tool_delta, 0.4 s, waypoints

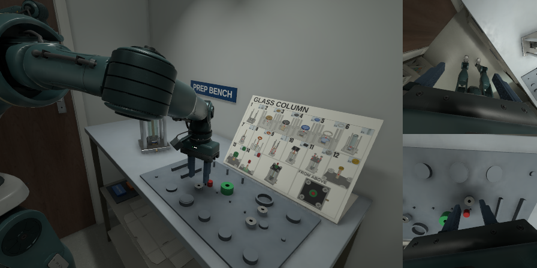R 2 353 557, 0 100 0, -82 0 57, 43. L -614 73 873, 0 100 0, 97 0 -25, 110. Base. Camera 412, 1 36 93, 100 -3 0

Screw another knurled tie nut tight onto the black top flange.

R500499535 B500500500
